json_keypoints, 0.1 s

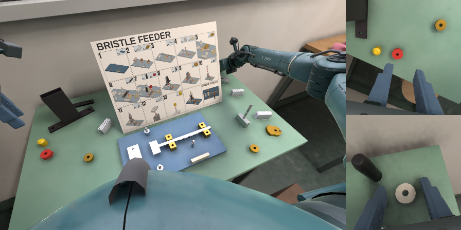R 721 -380 818, 68 17 -72, 23 -97 0, 48. L 399 299 983, 0 0 -100, -90 -43 0, 30. Base. Head -12 50. Camera 105 -16 1257, 63 -13 -77, -21 -98 0
{"right": {"points": [639.6, -400.2, 904.3, 713.1, -347.5, 818.6, 728.9, -413.3, 818.3]}, "left": {"points": [399.9, 298.3, 1103.2, 376.9, 287.9, 983.3, 421.9, 309.2, 983.2]}, "base": [0.0, 0.0, 0.000], "head": [-0.210, 0.871]}

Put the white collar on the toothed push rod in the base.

{"right": {"points": [639.1, -400.2, 904.2, 713.1, -347.5, 818.8, 728.8, -413.4, 818.7]}, "left": {"points": [399.8, 298.3, 1103.2, 376.9, 287.9, 983.3, 421.8, 309.3, 983.2]}, "base": [-0.1, 0.0, 0.000]}
